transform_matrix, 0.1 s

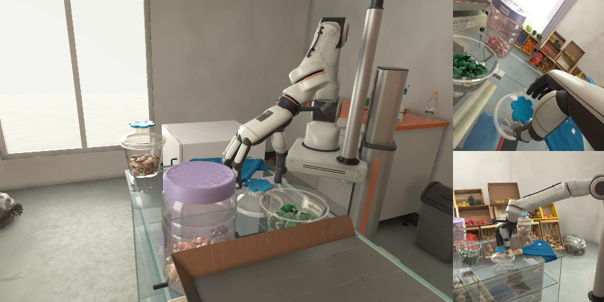R 167 684 72, 0 -1 -100, 77 64 -1, 95, tips 21 7 177, 30 123 178, 6 124 178, -18 125 173, -39 127 155. Camera -18 1386 391, 35 -88 -32, -92 -38 4
matrix: -0.639 0.769 -0.005 0.167 0.769 0.639 -0.007 0.684 -0.003 -0.008 -1.000 0.072; gripper: 0.095; thumb: 0.021 0.007 0.177; index: 0.030 0.123 0.178; middle: 0.006 0.124 0.178; ring: -0.018 0.125 0.173; little: -0.039 0.127 0.155

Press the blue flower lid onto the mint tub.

matrix: -0.639 0.769 -0.004 0.166 0.769 0.639 -0.006 0.684 -0.002 -0.007 -1.000 0.057; gripper: 0.088; thumb: 0.021 0.010 0.177; index: 0.030 0.118 0.178; middle: 0.006 0.119 0.178; ring: -0.018 0.120 0.173; little: -0.039 0.124 0.155
